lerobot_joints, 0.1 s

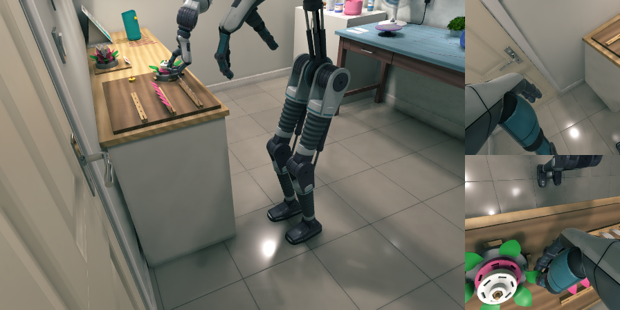R joints 106 89 -133 128 43 -46 -75, 454 -487 898, 69 -43 -58, -26 60 -76, 0, tips 22 48 153, 34 65 155, 10 66 154. L joints 94 89 -79 139 78 -80 51, 418 350 1148, -29 0 -96, -96 0 29, 119, tips 22 14 152, 30 -130 154, 6 -130 154. Torso joints 554. Base. Camera 780 1089 1398, -30 -77 -56, -91 41 -7
{"right_j1.pos": 106.5, "right_j2.pos": 89.4, "right_j3.pos": -133.2, "right_j4.pos": 127.5, "right_j5.pos": 43.4, "right_j6.pos": -45.5, "right_j7.pos": -74.7, "right_grip.pos": 0, "right_thumb_x.pos": 21.9, "right_thumb_y.pos": 47.9, "right_thumb_z.pos": 153.0, "right_index_x.pos": 34.5, "right_index_y.pos": 65.0, "right_index_z.pos": 154.7, "right_middle_x.pos": 9.5, "right_middle_y.pos": 66.5, "right_middle_z.pos": 154.5, "left_j1.pos": 93.8, "left_j2.pos": 88.6, "left_j3.pos": -79.0, "left_j4.pos": 138.8, "left_j5.pos": 78.1, "left_j6.pos": -80.3, "left_j7.pos": 51.1, "left_grip.pos": 100, "left_thumb_x.pos": 21.5, "left_thumb_y.pos": 13.6, "left_thumb_z.pos": 151.9, "left_index_x.pos": 29.9, "left_index_y.pos": -129.6, "left_index_z.pos": 153.6, "left_middle_x.pos": 5.8, "left_middle_y.pos": -130.1, "left_middle_z.pos": 154.5, "t1.pos": 553.9, "forward.pos": 0.0, "left.pos": 0.0, "turn_left.pos": 0.0}

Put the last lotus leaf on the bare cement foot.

{"right_j1.pos": 106.2, "right_j2.pos": 89.0, "right_j3.pos": -133.3, "right_j4.pos": 127.1, "right_j5.pos": 43.3, "right_j6.pos": -45.2, "right_j7.pos": -74.3, "right_grip.pos": 0, "right_thumb_x.pos": 23.6, "right_thumb_y.pos": 55.5, "right_thumb_z.pos": 150.6, "right_index_x.pos": 33.2, "right_index_y.pos": 60.7, "right_index_z.pos": 153.1, "right_middle_x.pos": 8.9, "right_middle_y.pos": 63.3, "right_middle_z.pos": 153.1, "left_j1.pos": 93.8, "left_j2.pos": 88.6, "left_j3.pos": -79.0, "left_j4.pos": 138.8, "left_j5.pos": 78.1, "left_j6.pos": -80.3, "left_j7.pos": 51.1, "left_grip.pos": 100, "left_thumb_x.pos": 21.5, "left_thumb_y.pos": 13.6, "left_thumb_z.pos": 151.9, "left_index_x.pos": 29.9, "left_index_y.pos": -129.6, "left_index_z.pos": 153.6, "left_middle_x.pos": 5.8, "left_middle_y.pos": -130.1, "left_middle_z.pos": 154.5, "t1.pos": 553.9, "forward.pos": 0.1, "left.pos": -0.1, "turn_left.pos": 0.0}
